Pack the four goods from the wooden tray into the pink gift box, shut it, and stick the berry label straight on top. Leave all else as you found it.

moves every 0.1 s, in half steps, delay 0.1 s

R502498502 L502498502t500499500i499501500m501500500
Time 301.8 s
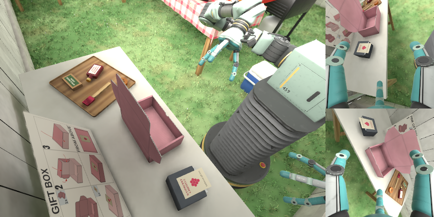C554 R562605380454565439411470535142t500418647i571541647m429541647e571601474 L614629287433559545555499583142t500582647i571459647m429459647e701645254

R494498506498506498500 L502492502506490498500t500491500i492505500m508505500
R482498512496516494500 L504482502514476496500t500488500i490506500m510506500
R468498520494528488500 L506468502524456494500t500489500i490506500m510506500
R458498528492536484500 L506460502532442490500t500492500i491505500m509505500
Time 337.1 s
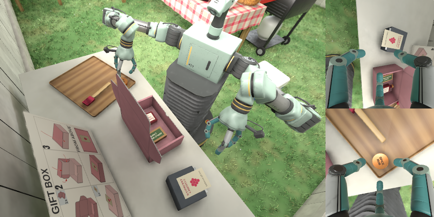C554 R462664428481597485522519596073t500455647i538522646m462522646e441628495 L567640317480590461468456416075t500546646i540477646m460477646e641619338

R490556490516500480500
R490566488518500478500
R492562492512500484500
R496552496
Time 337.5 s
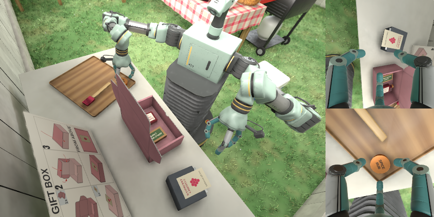C554 R460675426493600494523507597073t500455647i538522646m461522646e440632493 L567640317480590461468456416075t500546646i540477646m460477646e641619338

R500538500
R502528502
R502516502
hold
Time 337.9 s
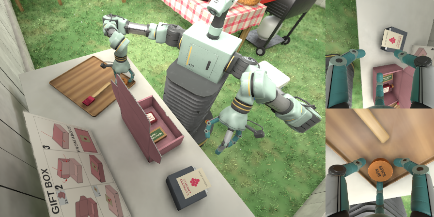C554 R460682425495600495523506597073t500455647i538522646m461522646e440637493 L567640317480590460468456416075t500546646i540477646m460477646e641619338

hold
Rt500504499i497498500m503498500
Rt500512500i490494501m510494500
Rt500512500m510494500
Rt500512500i490494500m510494500
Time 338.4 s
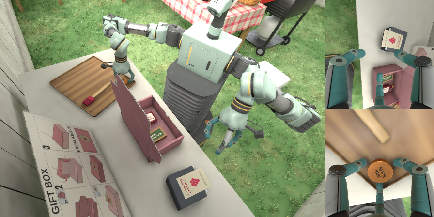C554 R460683426495600495523506597067t500459646i536521646m464521647e440637493 L567640317480590460468456416075t500546646i540477646m460477646e641619338

Rt500506500i499499500m504497500
Rt500506498i492495497m507496498
Rt500511496i484491494m515491494
Rt500516494i478487491m520488491
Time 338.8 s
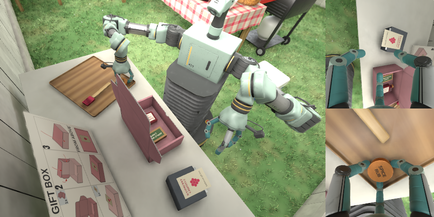C554 R460683425495600495523506597055t500466647i531518647m469518647e440637493 L567640317480590461468456416075t500546646i540477646m460477646e641619338

Ri479488492
Rm519489493
hold
Rt500515495
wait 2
R502474500
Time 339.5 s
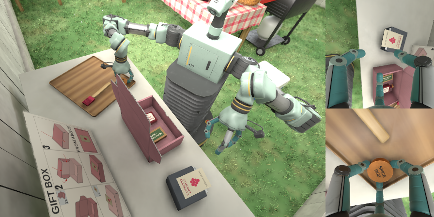C554 R460683426495600495523506597053t500466647i531518646m470517646e440637493 L567640317480590460468456416075t500546646i540477646m460477646e641619338

R502450498500498502500
R508424494494484512500
R514412488486468524500
R522406478482454532500
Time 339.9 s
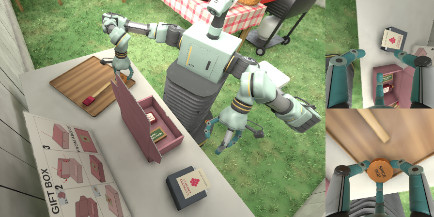C554 R460674425491599493518509598053t500466647i531518646m470517646e440634492 L567640317480590461468456416075t500546646i540477646m460477646e641619338

R528408466482448534500
R530426460490442532500
R528444460496440528500
R528456460502438524500
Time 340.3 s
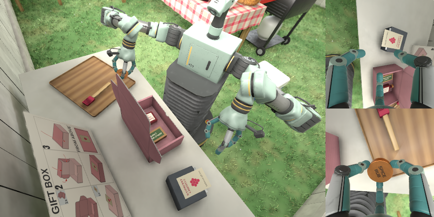C554 R465659418476594478481518597053t500466647i531518646m470517646e441624488 L567640317480590460468456416075t500546646i540477646m460477646e641619338

R530458456502438524500
R532458450502436524500m520490493
R534460446502436524500
R538466442502438524500
